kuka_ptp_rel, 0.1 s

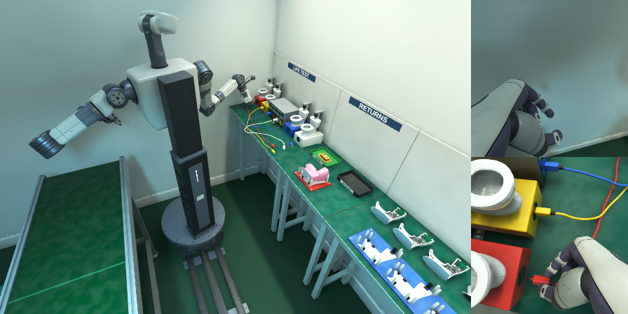R joints 26 12 75 95 -39 -93 133, 231 -722 41, 30 -65 -70, -75 30 -60, 2, tips 15 34 124, 16 57 126, 7 45 63, -10 43 56, -22 42 51. L joints -9 69 -12 131 67 -39 41, 400 202 125, -10 -57 -82, -98 17 0, 12, tips 15 -28 124, 15 -65 125, 6 -44 74, -10 -40 66, -22 -39 59. Torso joints 723. Base. Camera -1088 403 894, 63 -46 -63, -60 -80 -2

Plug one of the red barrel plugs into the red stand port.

R: PTP_REL {A1 0.04, A2 0.48, A3 0.12, A4 -0.53, A5 0.08, A6 0.11, A7 -0.06}
R: GRIP(0.0)
L: PTP_REL {A1 0.09, A2 -0.06, A3 -0.06, A4 -0.01, A5 -0.04, A6 -0.07, A7 0.01}
L: GRIP(11.7)
